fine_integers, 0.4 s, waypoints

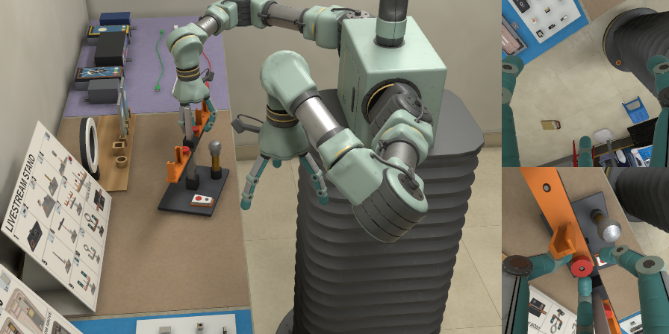R 468 -206 980, -7 8 -99, -41 90 11, 37, tips 0 -26 146, 23 13 146, -23 12 147. L 303 350 1189, 0 0 -100, 0 -100 0, 142, tips 0 82 147, 71 -41 147, -71 -41 147. Base. Camera 433 1345 1959, -6 -81 -59, -100 8 -1
46814,-20596,97992,6576,-30161,-1492,3655,0,-2619,14641,2306,1301,14649,-2302,1240,14660,30296,34960,118889,31398,26,-43,14210,0,8201,14657,7109,-4105,14653,-7108,-4103,14654,0,0,0

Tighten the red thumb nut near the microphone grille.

46785,-20531,97896,7267,-30143,-1576,2625,0,-1874,14624,1605,951,14649,-1626,928,14658,30281,34953,118895,31385,23,-51,14210,0,8202,14656,7110,-4105,14652,-7110,-4104,14652,-4,-10,-1
